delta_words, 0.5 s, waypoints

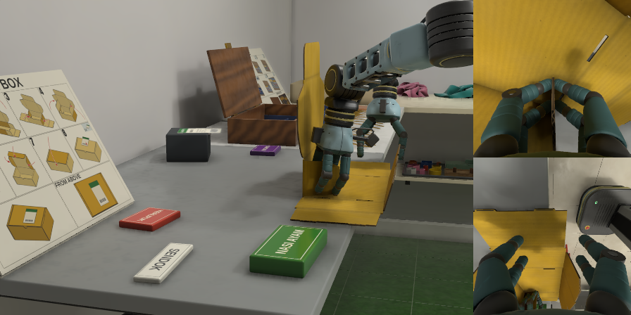R 356 299 1586, -10 95 -29, 96 1 -27, 82, tips 18 -50 132, 19 48 133, -19 47 133, -19 -49 133. L 182 321 1301, -16 99 -2, 17 1 -99, 0, tips 18 8 127, 19 -5 127, -19 -4 126, -19 9 127. Base. Camera 1139, 0 19 98, 100 1 0

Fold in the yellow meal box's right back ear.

R left 43 down 3 near 45 tipright 1 open 11t500496499i500506499m500508499r500494499 L down 9 away 1 tipaway 0t500487494i500521487m500519488r500478488 B500500500
